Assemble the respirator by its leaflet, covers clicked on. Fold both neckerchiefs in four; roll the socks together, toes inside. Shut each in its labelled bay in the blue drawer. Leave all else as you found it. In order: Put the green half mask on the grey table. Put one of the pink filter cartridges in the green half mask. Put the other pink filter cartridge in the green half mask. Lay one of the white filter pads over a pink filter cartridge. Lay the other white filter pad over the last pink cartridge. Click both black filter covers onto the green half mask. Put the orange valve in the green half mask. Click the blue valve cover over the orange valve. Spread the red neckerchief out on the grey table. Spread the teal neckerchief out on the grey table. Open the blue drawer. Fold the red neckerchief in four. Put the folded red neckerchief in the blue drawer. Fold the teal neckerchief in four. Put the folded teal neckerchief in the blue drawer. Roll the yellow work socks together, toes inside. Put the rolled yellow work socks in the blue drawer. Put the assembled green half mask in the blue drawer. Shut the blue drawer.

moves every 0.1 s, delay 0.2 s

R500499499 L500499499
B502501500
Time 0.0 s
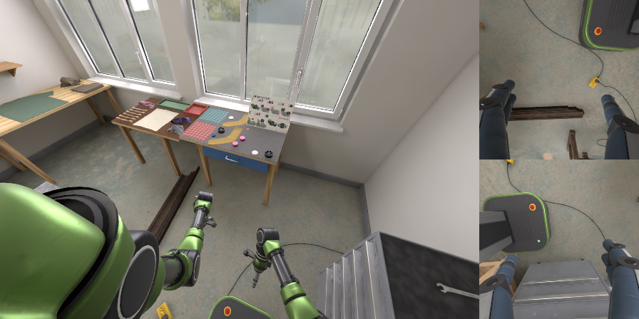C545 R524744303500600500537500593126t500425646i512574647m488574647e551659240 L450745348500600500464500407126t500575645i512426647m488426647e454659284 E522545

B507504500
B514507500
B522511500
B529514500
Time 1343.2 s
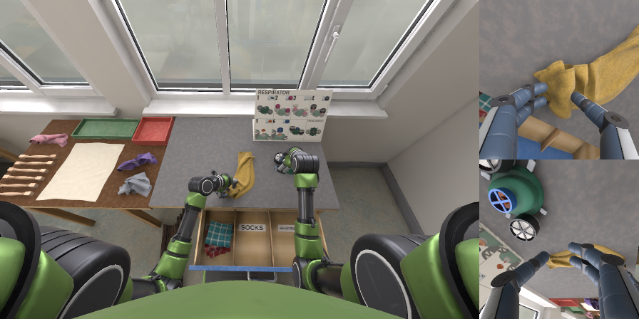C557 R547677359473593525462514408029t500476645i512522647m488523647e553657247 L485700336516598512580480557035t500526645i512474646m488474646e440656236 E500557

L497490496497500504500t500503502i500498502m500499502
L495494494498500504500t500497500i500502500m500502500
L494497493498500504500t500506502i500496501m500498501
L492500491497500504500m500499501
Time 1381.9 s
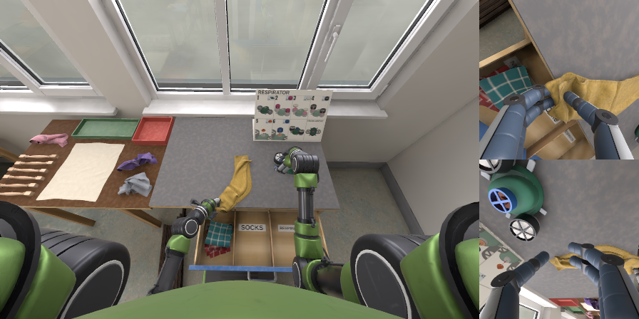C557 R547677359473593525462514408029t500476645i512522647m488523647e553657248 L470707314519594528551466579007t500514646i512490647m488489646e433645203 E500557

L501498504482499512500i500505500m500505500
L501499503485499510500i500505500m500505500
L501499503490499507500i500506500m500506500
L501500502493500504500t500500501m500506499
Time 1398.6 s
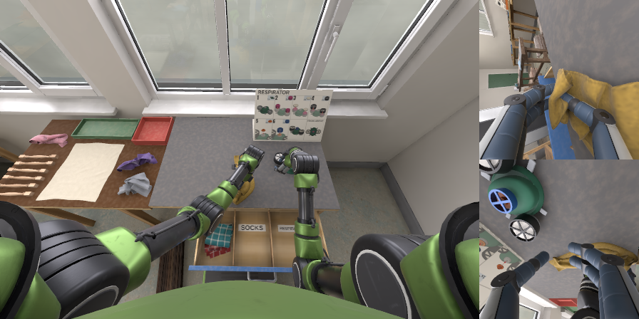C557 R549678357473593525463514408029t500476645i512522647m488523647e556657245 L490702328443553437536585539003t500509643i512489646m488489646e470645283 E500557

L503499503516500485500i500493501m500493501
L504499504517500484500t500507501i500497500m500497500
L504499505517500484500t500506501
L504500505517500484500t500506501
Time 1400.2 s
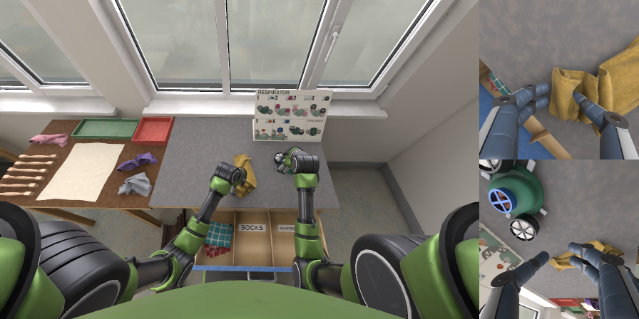C557 R547677359473593525462514408029t500476645i512522647m488523647e553657247 L494702338495600495568507573032t500525646i512477647m488477646e445656251 E500557

hold
hold
hold
hold
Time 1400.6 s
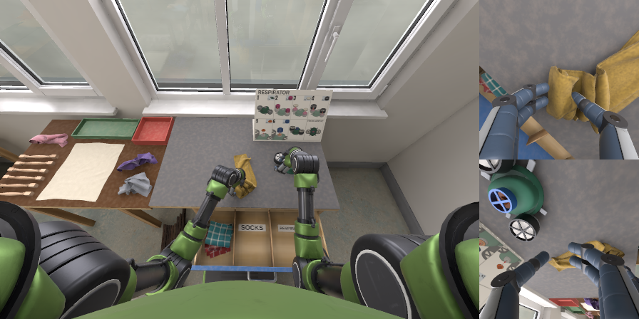C557 R547677359473593525462514408029t500476645i512522647m488523647e553657247 L494702338497600497568504573030t500524645i512477647m488477646e444656250 E500557

hold
L501497500504499496500
L502495501509499492500
L501493500514499488500
L499492498516500485500
L496492495517500484500
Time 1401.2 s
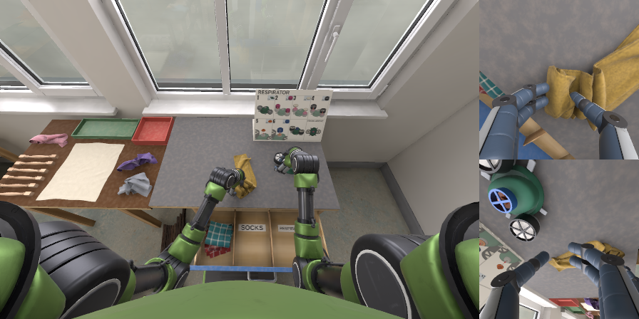C557 R547677359473593525462514408029t500476645i512522647m488523647e553657247 L494701338505600505567493574030t500524645i512477647m488477646e442657245 E500557

L492493492517500484500
L490495489514500488500
L488498487509499493500
L490502489501499499500
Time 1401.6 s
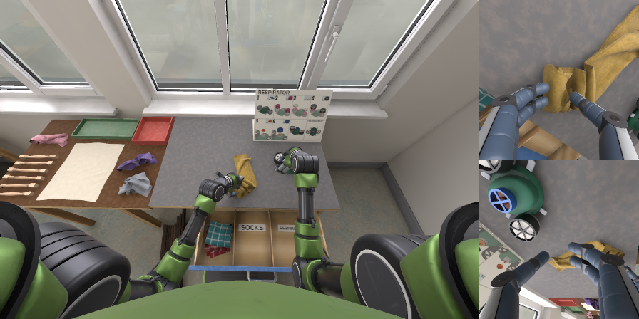C557 R547677359473593525462514408029t500476645i512522647m488523647e553657247 L493699337522595524564468570030t500524645i512477647m488477646e436655231 E500557

L493506492495499504500
L497510496493500507500
L499512498493500507500
L500512499493500506500
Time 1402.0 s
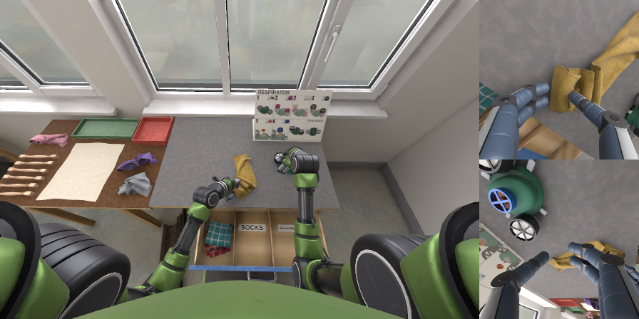C557 R547677359473593525462514408029t500476645i512522647m488523647e553657248 L490700334520595522564470571030t500524645i512477647m488477646e436655229 E500557

L500510500494500505500
L501507500495500504500
L501505500497500503500
L501503500498500502500
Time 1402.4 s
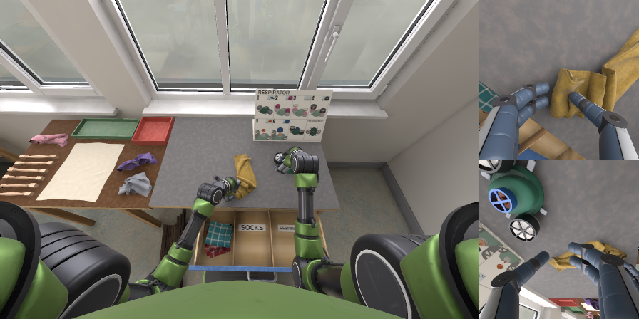C557 R547677359473593525462514408029t500476645i512522647m488523647e553657247 L490704334514598515566480573030t500524645i512477647m488477646e437655233 E500557

L500501499
hold
hold
L500500500t500496500i500504500m500504500
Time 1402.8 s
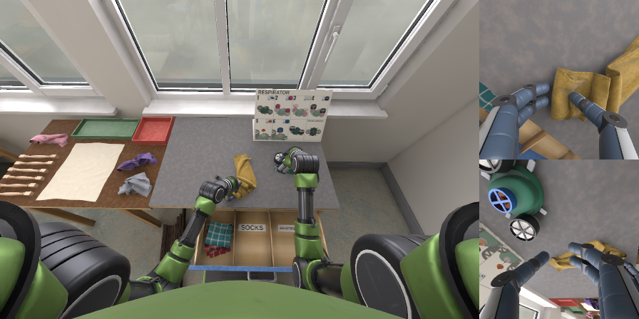C557 R547677359473593525462514408029t500476645i512522647m488523647e553657247 L490705334512598514566482573030t500524645i512477647m488477646e437656234 E500557

L500501500501501499500t500495500i500505500
L501500501t500495500m500504500
L501500501502501498500t500495500i500505500m500504500
L501500501502500498500t500495500i500505500m500504500
L501500500502500498500t500495500i500505500m500504500
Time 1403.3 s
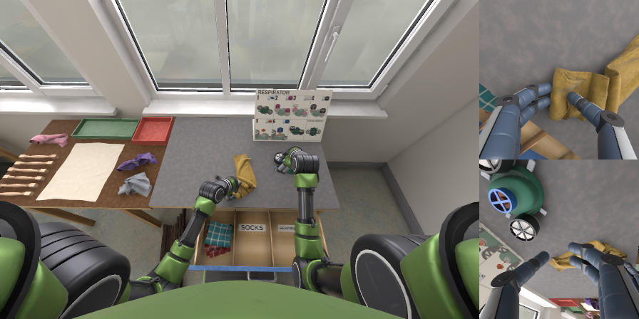C557 R547677359473593525462514408029t500476645i512522647m488523647e553657247 L490705334513598514566481572022t500520645i512481647m488480646e437656234 E500557

L501499500501500500500t500495500i500505500m500504500
L502499501499500501500t500495500i500505500m500504500
L502499502498500502500t500495500i500505500m500505500
L502499502497500503500t500494500i500505500m500505500
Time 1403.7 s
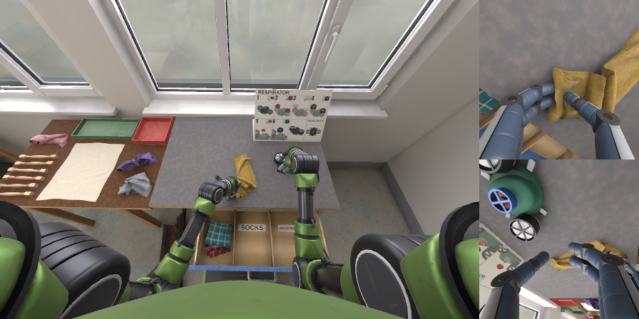C557 R547677359473593525462514408029t500476645i512522647m488523647e553657247 L491705335515598516566478572012t500515646i512487647m488485646e437656234 E500557

L502498502496500504500t500494500i500506500m500505500
L502498502496500504500t500494499i500506499m500505500
L502499501497500503500t500499499i500507499m500506500
Lt500499499i500508499m500507499
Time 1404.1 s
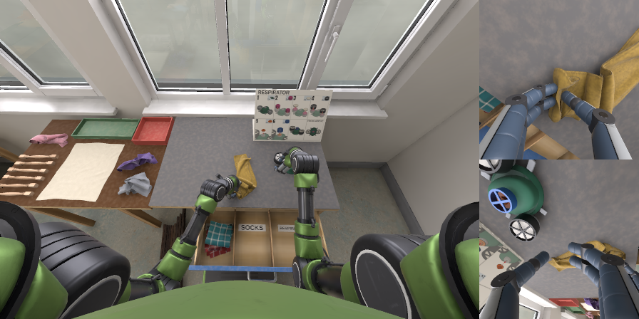C557 R547677359473593525462514408029t500476645i512522647m488523647e553657247 L492704336511599512567484573004t500511647i512490648m488489647e438656238 E500557

L501500500i500508499m500508499
Li500508499m500508499
Lm500508499
Lt500493497i500507497m500506497
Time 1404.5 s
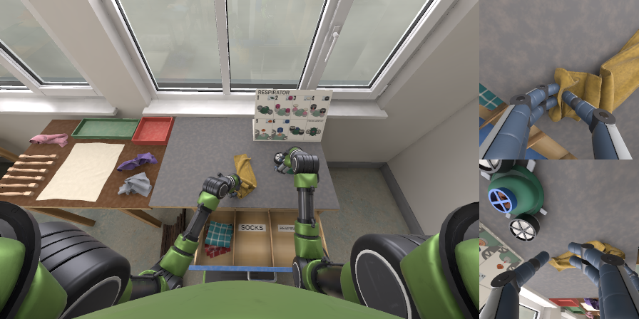C557 R547677359473593525462514408029t500476645i512522647m488523647e553657247 L492704336509599510567486573004t500513647i512493649m488492648e439656239 E500557

Lt500485494i500512494m500511495
Lt500480491i500516492m500515493
Lt500479490i500517491m500516492
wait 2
L499498498
L498497497
L496496495
L494496493499500500500
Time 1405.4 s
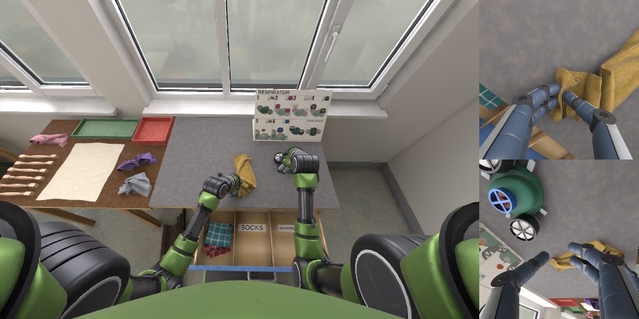C557 R547677359473593525462514408029t500476645i512522647m488523647e553657247 L492704336509599510567486573002t500513646i512494648m488494648e439656239 E500557

L492496490
L490495489498500502500
L489496488496500503500
L488496488495500505500
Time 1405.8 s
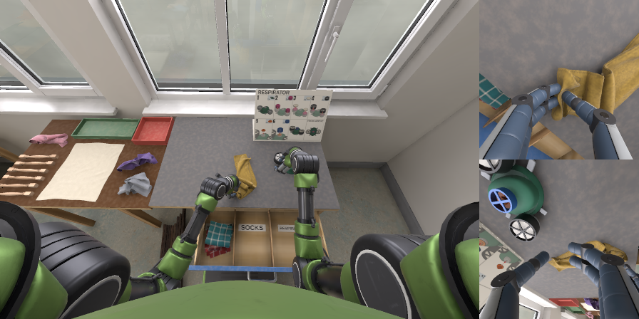C557 R547677359473593525462514408029t500476645i512522647m488523647e553657247 L490703333509599509567487573001t500513646i512495648m488494648e438656236 E500557

L489497487494500505500
L489498487494500506500
L490498488494500506500
L491498490494500506500
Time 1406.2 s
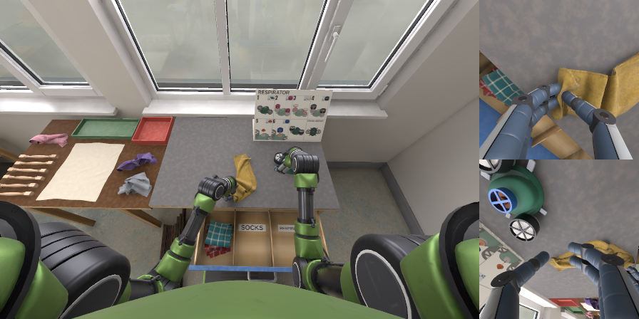C557 R547677359473593525462514408029t500476645i512522647m488523647e553657247 L486702329503600503568496573001t500512646i512495648m488494648e438656235 E500557

L493497492493500506500
L494497494493499506500
hold
L498499497
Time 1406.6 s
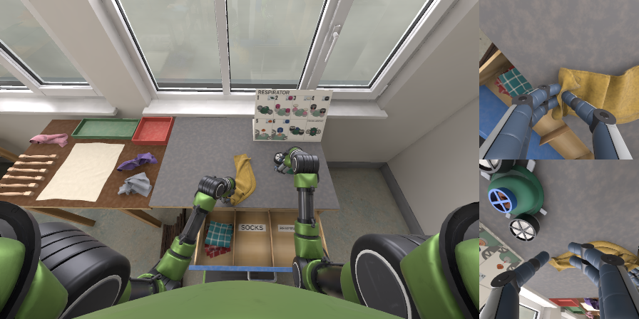C557 R547677359473593525462514408029t500476645i512522647m488523647e553657247 L483701326496600494567507574001t500512646i512495648m488494648e438656237 E500557

L500499498499500501500
hold
hold
hold
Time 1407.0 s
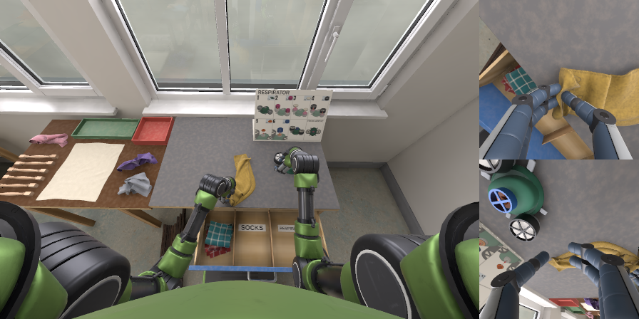C557 R547677359473593525462514408029t500476645i512522647m488523647e553657247 L482701325494600493567509574000t500512646i512495648m488494648e439656238 E500557

hold
hold
L500500500
hold
hold
L500500499
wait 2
L502497500497502503500
L504495502494503506500
L506494505491502509500
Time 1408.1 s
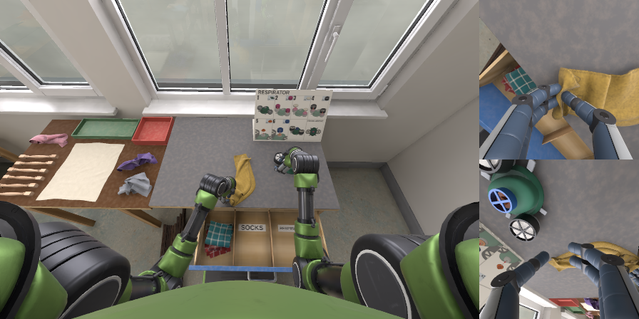C557 R547677359473593525462514408029t500476645i512522647m488523647e553657247 L482701325494600493567509574000t500512646i512495648m488494648e439656239 E500557

L507494506490501510500
L508494508488500512500
L509495509487500512500
L511495511487500513500
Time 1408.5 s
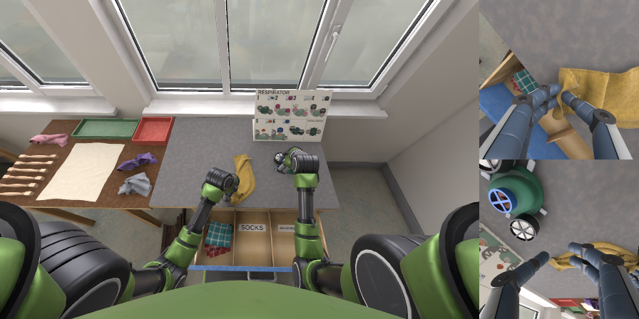C557 R547677359473593525462514408029t500476645i512522647m488523647e553657247 L484699327484597483567523570000t500512646i512495648m488494648e444656250 E500557

L511497512486500513500
L512498512486500513500
L512500512486500513500
L511502511487500513500
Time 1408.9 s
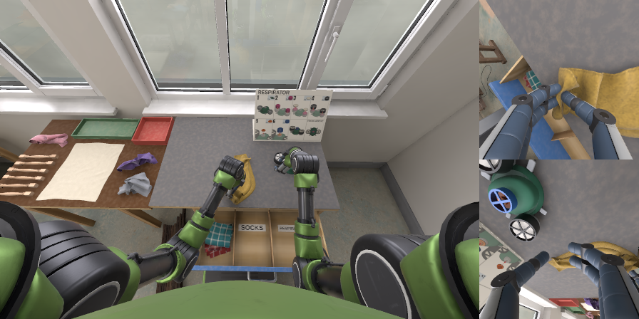C557 R547677359473593525462514408029t500476645i512522647m488523647e553657247 L487698330469590468562544565000t500511646i512495648m488494648e453654264 E500557

L511504511488500512500
L509506510490500510500
L508508508491500508500
L506509506494500506500
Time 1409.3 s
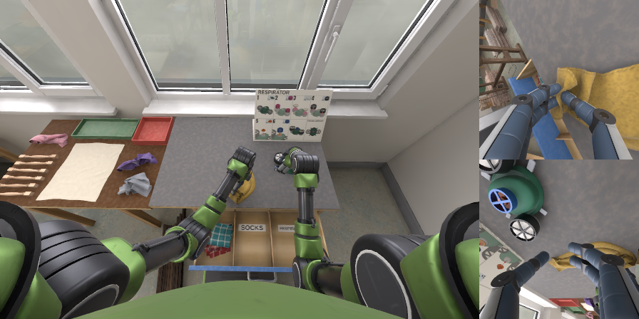C557 R547677359473593525462514408029t500476645i512522647m488523647e553657247 L491699334457578455554563556000t500511645i512495648m488494648e461649277 E500557

L504508504496500504500
L502505502
hold
Lt500482492
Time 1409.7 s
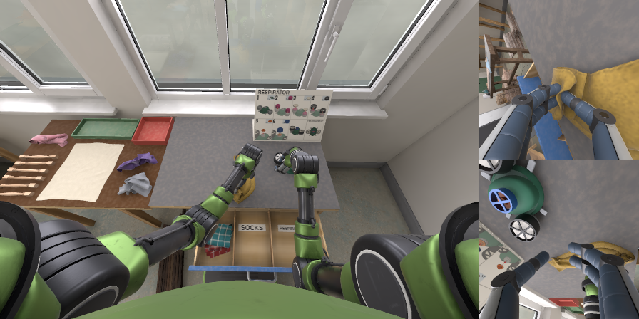C557 R549678357473593525463514408029t500476645i512522647m488523647e556657245 L495702333452571449548571552000t500511645i512495648m488493648e468647280 E500557

hold
hold
L500501499505500495500t500484493i500514493m500513493
L500502500510500490500t500494496i500503496m500503496
L500502500515500486500t500506499i500490498m500491498
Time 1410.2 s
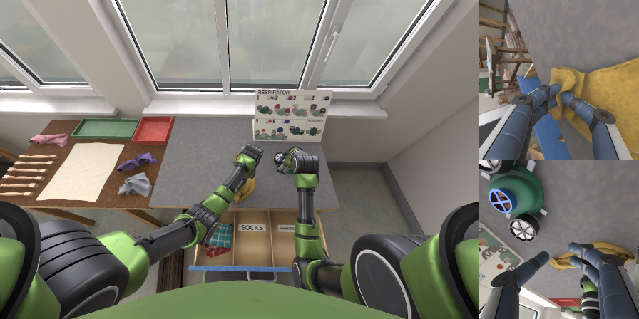C557 R547677359473593525462514408029t500476645i512522647m488523647e553657247 L493702336451571449549570551000t500511645i512495648m488493648e465647282 E500557

L499501500516500485500t500511501i500486499m500488499
L500500500517500484500t500512502i500486500m500488500
L500500500517500484500t500509501i500491500
L501501501517500484500t500507501i500497500m500497500
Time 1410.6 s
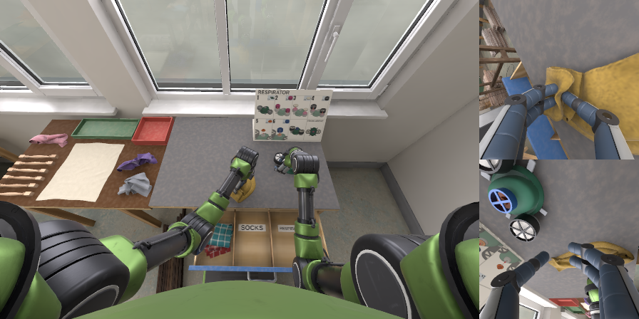C557 R549678356473593525463514408029t500476645i512522647m488523647e556657245 L496704334464585462558553562015t500517645i512485647m488484646e461652269 E500557

L501502501517500484500
L501501501517500484500t500505501i500501500
L500500500517500484500
L500500500516500485500
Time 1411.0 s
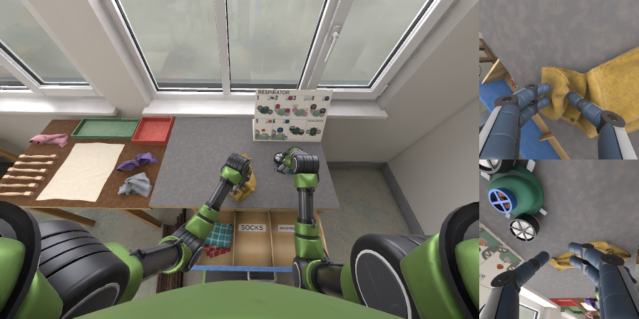C557 R547677359473593525462514408029t500476645i512522647m488523647e553657247 L495704338481596480566528570025t500521645i512479647m488479647e450655261 E500557

L501499500514500486500t500498499i500502499m500502499
L501498500513500488500t500492498i500505499m500505499
L500498500512500489500t500487496i500508498m500508498
L500498500510500491500t500488496i500508498m500509498
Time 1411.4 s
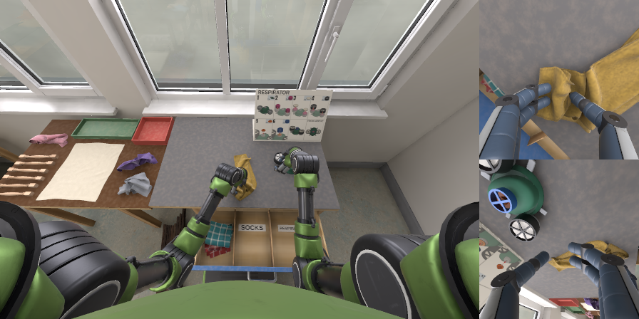C557 R547677359473593525462514408029t500476645i512522647m488523647e553657247 L495704339498600498569503572026t500523645i512481646m488480646e444656250 E500557

L500498499508500492500t500493498m500506498
L500499499505500495500t500499501i500502500m500502500
Lt500502502i500500501
Lt500503502i500499501m500499501
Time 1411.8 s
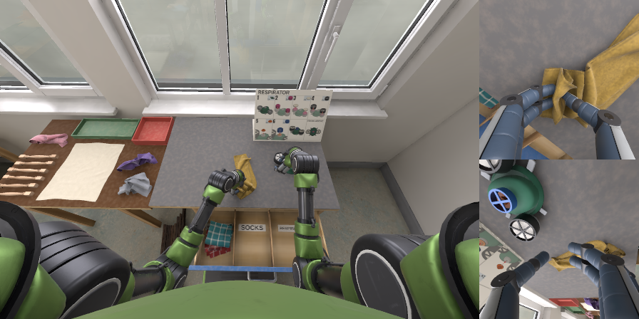C557 R547677359473593525462514408029t500476645i512522647m488523647e553657247 L496703339509599509569488572006t500511642i512488644m488488644e441656244 E500557

Lm500499501
Lt500502501
Li500499501m500499501
L500499499502500499500t500502501i500498501m500498501
L500498500504500496500t500505501i500495501m500495501
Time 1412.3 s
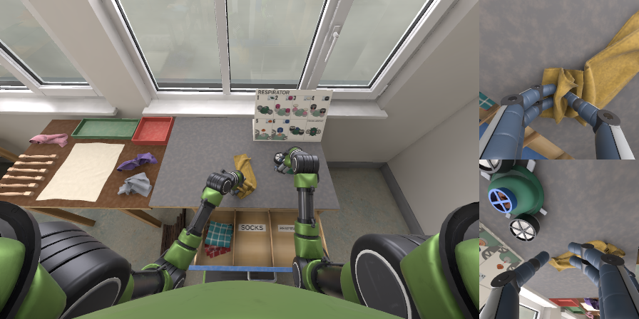C557 R547677359473593525462514408029t500476645i512522647m488523647e553657247 L496703339510599510568486572011t500515644i512487646m488487646e441656243 E500557

L500497500507500493500t500508501i500492501m500492501
L500497500509500491500t500508500i500491500m500492500
L501497500510500490500t500505500i500494500m500494500
L501497499512500489500
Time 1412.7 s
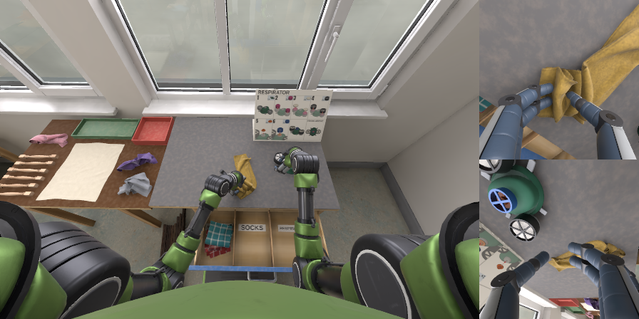C557 R547677359473593525462514408029t500476645i512522647m488523647e553657247 L496702340516597517567477570024t500522645i512480647m488480647e439656239 E500557

L500496499513500488500
L499496499514500487500
L499496498515500486500
L498497497515500486500
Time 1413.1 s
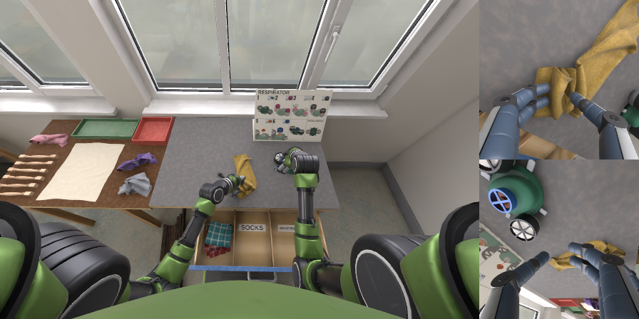C557 R547677359473593525462514408029t500476645i512522647m488523647e553657247 L497701340529591530563458565029t500524645i512477646m488477646e436655232 E500557

L497498497514500486500
L496498497513499487500
L496498498510499490500
hold
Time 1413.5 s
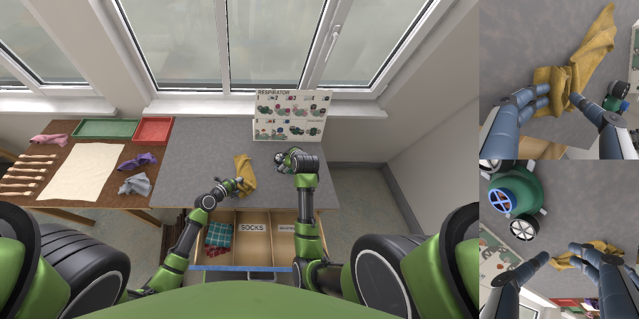C557 R547677359473593525462514408029t500476645i512522647m488523647e553657247 L496700340544578545554437556029t500524645i512477646m488477646e435654225 E500557

hold
hold
L501500499501500500500
hold
